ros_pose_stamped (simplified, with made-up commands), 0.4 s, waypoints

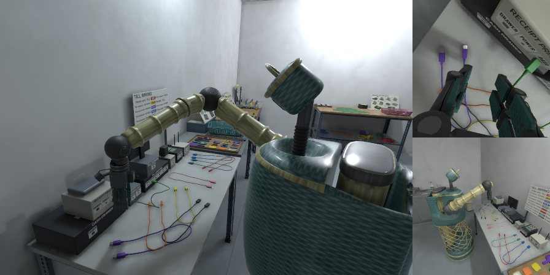R 589 319 965, 8 -2 -100, 70 -71 7, 42. Base. Camera -106 699 1474, 58 -76 -31, -79 -61 2
pose: {position: {x: 0.5887, y: 0.3187, z: 0.9653}, orientation: {x: 0.925, y: 0.379, z: 0.032, w: 0.025}}
gripper: {position: 0.0418}
base: {forward: 0.0000, left: 0.0000, turn_left: 0.000}

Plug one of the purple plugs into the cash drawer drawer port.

pose: {position: {x: 0.5668, y: 0.3442, z: 0.8918}, orientation: {x: 0.881, y: 0.472, z: 0.043, w: -0.016}}
base: {forward: -0.0001, left: 0.0000, turn_left: 0.000}
